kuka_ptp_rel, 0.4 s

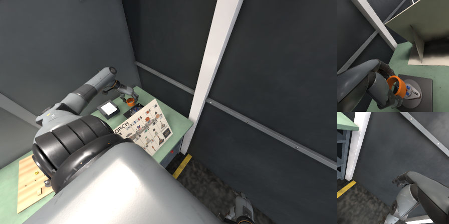R joints -47 17 -28 123 -22 -39 30, 292 -197 834, 1 1 -100, 100 0 1, 96, tips 17 -13 122, 29 106 123, 6 107 125, -18 107 121. L joints -16 64 20 75 101 -76 -77, 366 623 956, 0 0 -100, -72 69 0, 50, tips 17 -12 124, 26 -79 125, 6 -79 124, -14 -43 56. Torso joints 796. Base. Head 40 52. Camera 106 49 1544, 48 40 -78, 64 -77 0

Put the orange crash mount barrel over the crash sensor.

R: PTP_REL {A1 -0.19, A2 -0.02, A3 -0.02, A4 0.08, A5 -0.14, A6 0.13, A7 0.02}
L: PTP_REL {A1 2.63, A2 -1.95, A3 -3.18, A4 -1.44, A5 -1.71, A6 1.55, A7 -1.08}
L: GRIP(35.1)
